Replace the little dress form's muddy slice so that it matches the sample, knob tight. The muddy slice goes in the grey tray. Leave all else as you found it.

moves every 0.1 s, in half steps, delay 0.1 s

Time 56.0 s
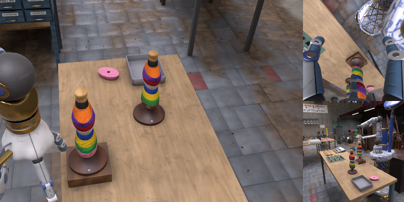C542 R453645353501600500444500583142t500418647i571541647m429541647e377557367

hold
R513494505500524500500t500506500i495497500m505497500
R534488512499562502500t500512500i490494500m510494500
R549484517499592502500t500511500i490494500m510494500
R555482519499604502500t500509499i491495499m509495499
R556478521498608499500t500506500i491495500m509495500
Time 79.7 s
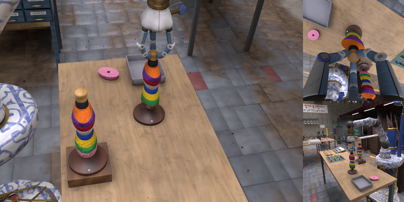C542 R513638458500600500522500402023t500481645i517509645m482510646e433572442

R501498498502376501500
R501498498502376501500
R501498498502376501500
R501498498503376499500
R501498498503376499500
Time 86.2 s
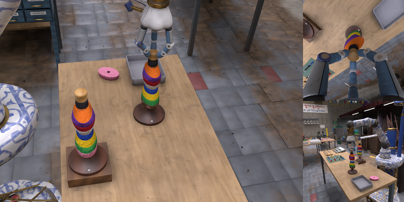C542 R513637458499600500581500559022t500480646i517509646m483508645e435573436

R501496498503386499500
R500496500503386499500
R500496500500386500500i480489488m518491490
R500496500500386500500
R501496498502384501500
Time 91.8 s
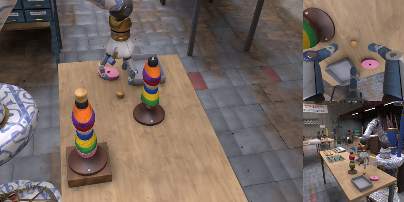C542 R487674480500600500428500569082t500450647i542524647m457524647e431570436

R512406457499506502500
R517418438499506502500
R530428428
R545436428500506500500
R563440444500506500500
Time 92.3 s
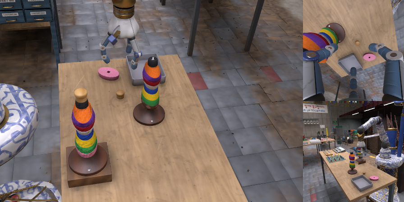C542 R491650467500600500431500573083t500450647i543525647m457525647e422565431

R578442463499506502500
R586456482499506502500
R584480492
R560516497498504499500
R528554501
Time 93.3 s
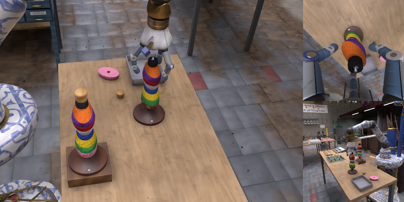C542 R513655458499600500436499577081t500452647i542524647m458524647e439576430

Rt500512500i489494500m511494500
R500502500t500512500i489494500m511494500
Rt500502499i497498499m502499499
Rt500504498i493495497m506497497
Rt500508497i489493496m511494496
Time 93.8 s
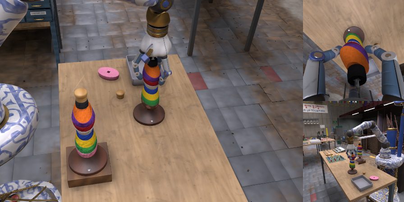C542 R513659458500600500436499577061t500462647i534520648m467519647e440576430

Rt500510497i488492496m512493496
R500490500m511494497
R500474500
R500450500t500509498
R500430500i488493497
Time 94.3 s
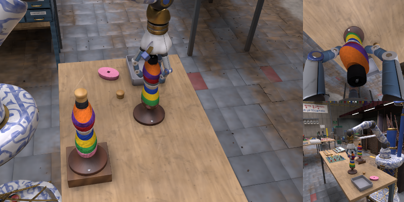C542 R514655458500600500436500577059t500463646i533519647m468518646e440576430

R500418500
R500412500
R487422495
R468440489
R444474479
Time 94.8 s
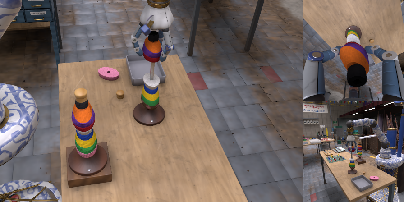C542 R512635458500600500436500577059t500463646i533519647m468518646e436573430

R421512471
R413542470
R415560471
R430576475
R448588480
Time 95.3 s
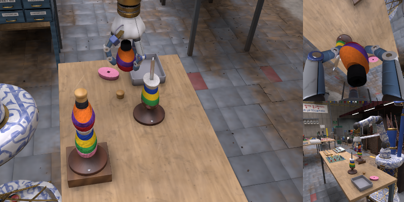C542 R492643451500600500436500577059t500463646i533519647m468518646e418563427

R464598487
R479604493
R489606495e541516489
R496606498
R498604499i488492497m511496498
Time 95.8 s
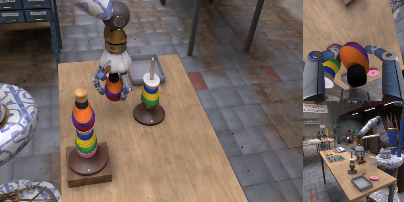C542 R485670448499600500436499577059t500463646i533519647m468518646e419563426

R499602502
R500590500
R500572500
R500552500
R500540500
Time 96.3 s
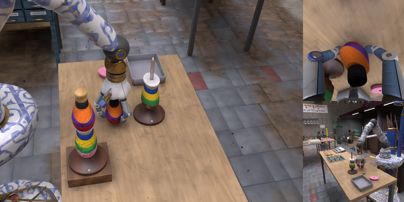C542 R485694448499600500436499577059t500463646i534519647m468519647e433571425

R498524499
R500510500
hold
R500500500
Rt500508498i488493497m510494497
Rt500504499i494496499m505497499
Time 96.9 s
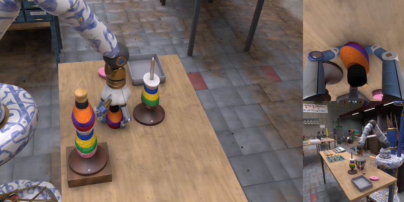C542 R485698448499600500436499577059t500463646i534519647m468519647e437574426

R500500500500504500500t500499500i500500501m500501500
Ri501501500m499501500
R500500500500498500500t500499500i501501500m499501500
Rt500498500i502501499m498501500
Rt500497500i503502500m497502500
Rt500491500i507504500m492504500
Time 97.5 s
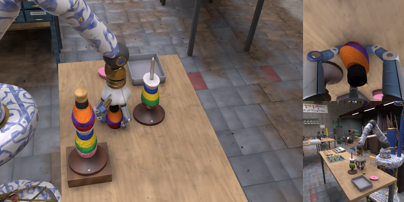C542 R485698448499600500436499577063t500461646i536520647m466520647e437574426

Rt500490500i507504500m491505500
hold
hold
R500496500t500501500i499500500m500499500
R500482500t500504500i496498500m504497500
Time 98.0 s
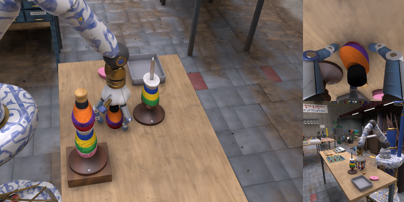C542 R485698448499600500436499577083t500450646i543524647m457525647e437574426

R500462500t500507500i491495499m509494499
R500438500t500501500i499500500m501500500
R500422500t500498500i502501500m498502500
R500412500502502501500
R501408498503506503500
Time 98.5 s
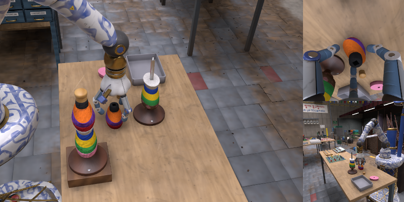C542 R485686448500600500436500577075t500454647i539523647m461523646e429569425

R502402494505512504500
R509402489508518506500m499500500
R523424462511524509500
R540454435513528510500
R559488421515530511500
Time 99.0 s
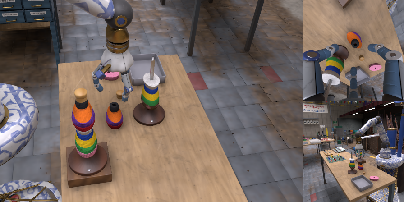C542 R487662445497600506446493584079t500452646i541524647m459524646e419563423

R570508425514528508500
R584518449513528505500
R593522476514528504500
R592534504514526504500
R579548524512524503500
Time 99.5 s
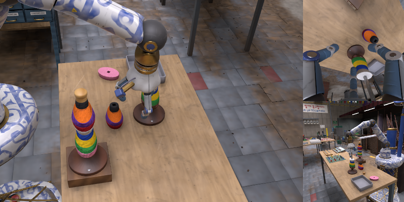C542 R506663430493598521471478593079t500452646i541524647m459524646e434573414

R545556538508518501500
R512556544505510498500
R493546547
R491536546501502498500
R491530548
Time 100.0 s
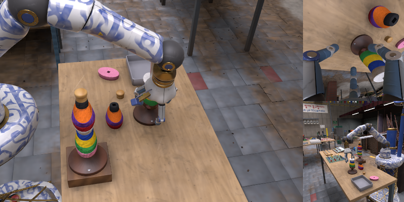C542 R516676439494596528483471594079t500452646i541524647m459524646e446582414

R491528548t500503500i497499500m502499500
R491524542t500508500i493496500m507496500
R495520533t500512500i490494500m510494500
R497512518t500512500i490494500m510494500
Rt500512500i489494500m510494500
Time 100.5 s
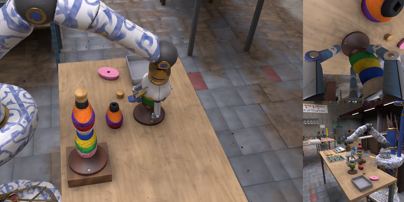C542 R514683451495596528484471594063t500461647i535519647m465520647e448584419

Rt500512500i500501500m499501500
R500500500t500512500
Rt500512500
Rt500512500
Rt500501499i493497499m507497499
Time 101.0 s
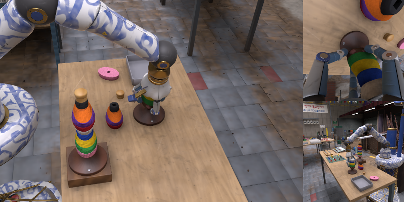C542 R514683451495596528484471594052t500478647i535519647m464519647e447584419

Rt500503496i487493496m513493497
Rt500506494i482490494m517491495
Rt500508495i484492495m515493496
Ri485494496m514495496
Rt500508497
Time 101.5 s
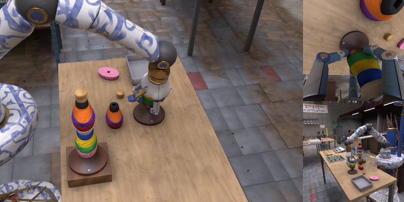C542 R514683451495596528484471594047t500479645i533516646m466517646e448584419

hold
R500498500
R499486497508500501500
R499472497514500502500
R499454497
R500442500504500502500
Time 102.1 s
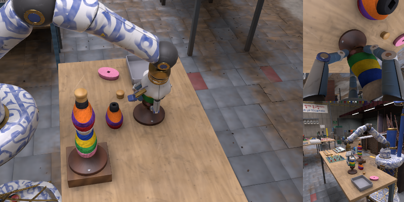C542 R514678451494594534484465592047t500479645i533517646m466518646e446582416

R500430500
R500428500
R500432500
R500442500
R500464500
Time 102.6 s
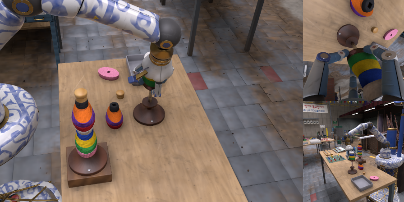C542 R514662451494594535484465592047t500479645i533517646m466518646e442578417

hold
hold
hold
R498480499
R496456498
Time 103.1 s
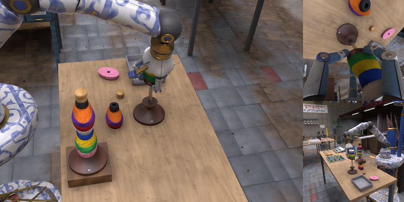C542 R514659451494594535484465592047t500479645i533517646m466518646e441577417

R497430497
R499412497t500506497i486493496m516495496
R498404499
R497404503500502500500
R487420521500508500500
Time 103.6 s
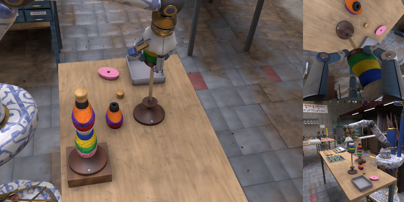C542 R513639451494594534484465592047t500479645i532516646m466518646e437574418

R479444545500514500500
R465488572497516501500
R457528586497516501500
R459550593498518499500
R464554591498518499500
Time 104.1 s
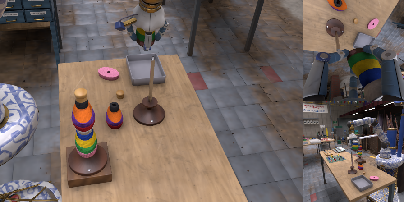C542 R505634467498594533496467594047t500479645i533515646m467518646e429568424

R474556593498518499500
R484558595497516501500t500506498i485495496m514493496
R496558598497516501500
R505558597498518499500
R514558597500518500500
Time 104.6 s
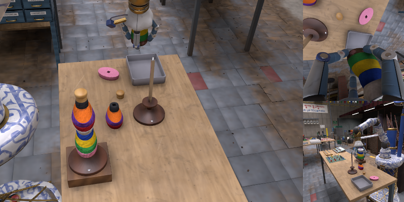C542 R501650492503595531511469594047t500479645i533516646m466517646e429569434

R520562593500518500500
R523572584498518499500
R520584571499516497500
R515592552499516497500
R511596535500514500500
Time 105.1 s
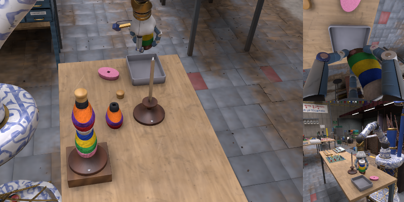C542 R506669514507596528526471592047t500479645i532516646m466517646e440579448

R506580516500512500500
R502558505501508498500
R501530498
hold
R501500498500500500500
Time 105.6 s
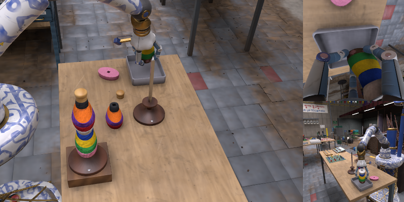C542 R507685517509596527533471590047t500479645i532516646m466517646e445587454

hold
R500500500
R495512502
R490524502
R490534502
R496538500
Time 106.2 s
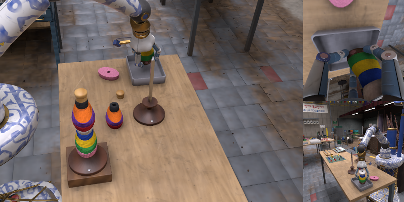C542 R506688517509596527533471590047t500479645i532516646m466517646e446588455

R500536500497500501500
R500530500493500501500
R500518500485500505500t500505499m515494496
R502510501477500508500
R503502503472500510500
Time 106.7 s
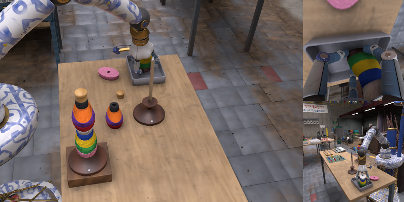C542 R505696517507597522533477591047t500479645i532516646m466517646e447592459

R500498504472500510500t500506497
R499498502482500506500
R500500500
Ri486496497
hold
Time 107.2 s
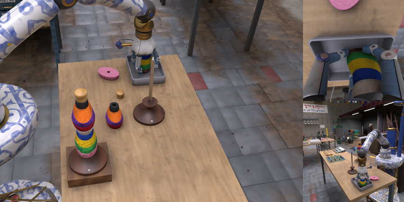C542 R505696517501600505534495594047t500479646i532515646m466517646e448599467

R500502500497502501500t500505498i489497497m511496497
R500502500497504501500t500502499i496499499m504498499
R500502500498504499500t500499500i501500500m499500500
R500500500500500500500t500499500i501501500m499501500
R500498500500496500500t500498500i501502500m499501500
